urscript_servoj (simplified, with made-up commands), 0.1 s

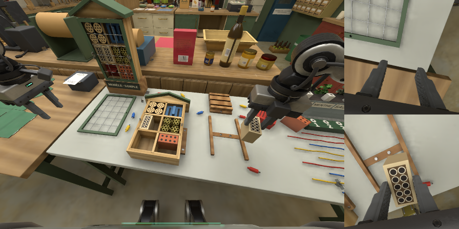R joints 103 70 -98 128 -84 91 78, 340 -268 148, 0 -1 -100, -36 -93 1, 36. L joints 118 79 -115 102 -85 91 -77, 396 422 151, 0 0 -100, -99 15 0, 45. Torso joints 393. Base. Head 0 49. Camera 118 0 443, 66 0 -75, 0 -100 0
right: servoj([1.7932, 1.2289, -1.7038, 2.2282, -1.4743, 1.5945, 1.3640])
right: rq_move(172)
left: servoj([2.0540, 1.3718, -2.0129, 1.7734, -1.4751, 1.5849, -1.3440])
left: rq_move(151)
set_torso([0.393])
set_base([0.000, 0.000, 0.0000])
set_head([-0.0014, 0.8493])

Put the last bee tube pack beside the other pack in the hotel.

right: servoj([1.7906, 1.0099, -1.7002, 2.1909, -1.4473, 1.5516, 1.4977])
right: rq_move(177)
left: servoj([2.0538, 1.3722, -2.0131, 1.7726, -1.4743, 1.5842, -1.3453])
set_base([0.000, 0.000, 0.0001])
set_head([-0.0014, 0.8474])
